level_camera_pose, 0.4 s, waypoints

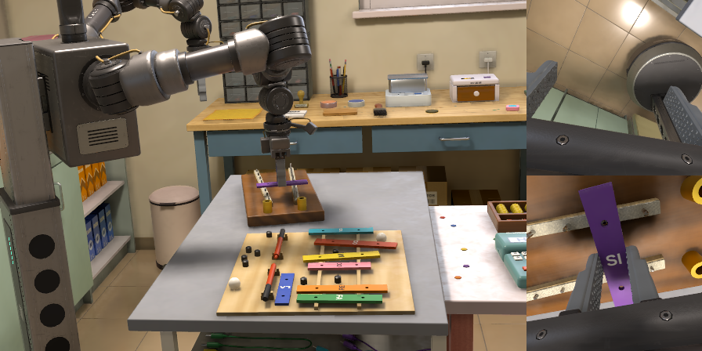R 12 530 1840, 1 100 0, 6 0 -100, 25. L -217 378 2342, 0 100 0, 13 0 -99, 110. Base. Camera 1413, -2 27 96, 100 7 0
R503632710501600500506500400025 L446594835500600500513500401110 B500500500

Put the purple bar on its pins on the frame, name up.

R503633710501600500507500400019
